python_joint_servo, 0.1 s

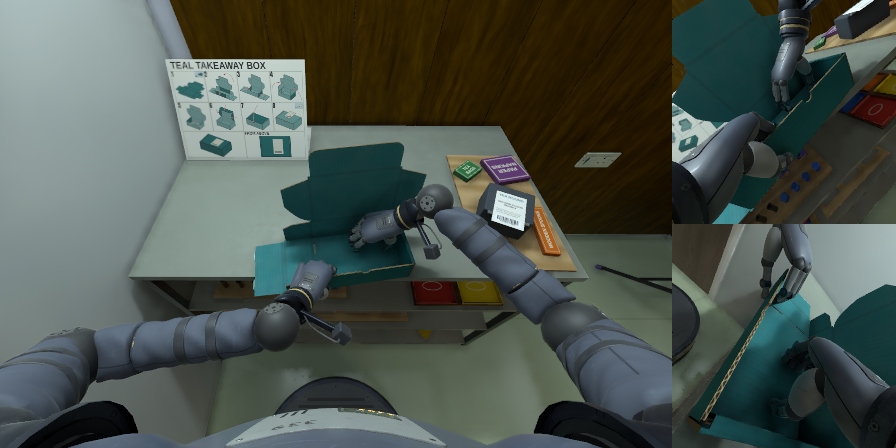R joints 31 30 -43 91 -109 70 117, 495 -95 817, 13 2 -99, -6 100 2, 59, tips 11 11 124, 20 85 125, 4 84 125, -13 85 122, -27 87 109. L joints 26 36 -80 124 -17 -69 74, 384 20 829, 24 -16 -96, -92 29 -27, 0, tips 16 -43 123, 21 -63 124, 4 -54 126, -12 -54 122, -28 -56 109. Torso joints 736. Base. Head 0 54. Camera 121 1 1438, 59 0 -81, 0 -100 0
right.servo_j([0.548, 0.523, -0.751, 1.580, -1.900, 1.215, 2.043])
right.gripper.move(0.059)
right.move_thumb(0.011, 0.011, 0.124)
right.move_index(0.020, 0.085, 0.125)
right.move_middle(0.004, 0.084, 0.125)
right.move_ring(-0.013, 0.085, 0.122)
right.move_little(-0.027, 0.087, 0.109)
left.servo_j([0.457, 0.620, -1.401, 2.172, -0.291, -1.201, 1.300])
left.gripper.move(0.000)
left.move_thumb(0.016, -0.043, 0.123)
left.move_index(0.021, -0.063, 0.124)
left.move_middle(0.004, -0.054, 0.126)
left.move_ring(-0.012, -0.054, 0.122)
left.move_little(-0.028, -0.056, 0.109)
torso.move(0.736)
base.move(0.000, 0.000, 0.000)
head.move(0.000, 0.943)

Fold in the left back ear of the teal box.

right.servo_j([0.530, 0.531, -0.756, 1.584, -1.920, 1.204, 2.058])
right.gripper.move(0.061)
right.move_thumb(0.017, 0.008, 0.125)
right.move_index(0.021, 0.086, 0.125)
left.servo_j([0.460, 0.618, -1.401, 2.169, -0.285, -1.201, 1.297])
left.gripper.move(0.005)
left.move_thumb(0.016, -0.040, 0.123)
left.move_index(0.021, -0.066, 0.124)
left.move_middle(0.004, -0.057, 0.126)
left.move_ring(-0.012, -0.057, 0.122)
left.move_little(-0.028, -0.059, 0.109)
torso.move(0.735)
